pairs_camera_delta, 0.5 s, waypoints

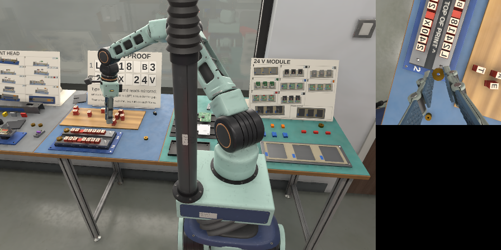R -352 -34 1133, -17 84 51, -42 -53 74, 22. Base. Camera 746, -2 -81 -59

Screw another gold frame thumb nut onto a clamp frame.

position x=-1 y=+36 z=+28 rotation rx=+0.3 ry=-0.6 rz=-0.1 grip=-10 | base forward=+0 left=+0 turn_left=+0.0
